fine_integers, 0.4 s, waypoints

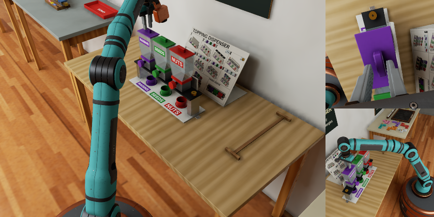R 673 556 362, 2 2 -100, 100 7 2, 23. Base. Camera -52 -683 1000, 41 65 -64, 82 -56 -4
67331,55553,36191,21346,22998,385,2312,0,0,0

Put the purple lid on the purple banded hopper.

61091,55092,41604,21350,22995,367,6312,0,0,-3
